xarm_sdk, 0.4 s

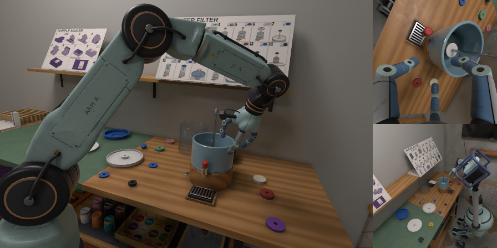R 397 -329 224, 27 34 -90, 96 -1 29, 74, tips 0 -45 147, 39 22 147, -39 23 147. Base. Camera -274 -387 484, 90 32 -29, 34 -94 5
arm.set_servo_cartesian([397.1, -329.3, 224.1, 162.4, -19.4, 95.4])
arm.set_gripper_position(443)
arm.move_thumb(0.0, -45.0, 146.9)
arm.move_index(38.8, 22.4, 146.7)
arm.move_middle(-39.0, 22.8, 147.2)
base.move(0.0, 0.0, 0.0)

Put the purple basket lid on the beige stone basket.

arm.set_servo_cartesian([360.5, -401.2, 159.8, 168.2, -12.5, 93.0])
arm.move_thumb(0.0, -45.2, 146.9)
arm.move_index(38.5, 22.3, 146.7)
arm.move_middle(-38.8, 22.5, 147.1)
base.move(-0.1, 0.0, 0.0)
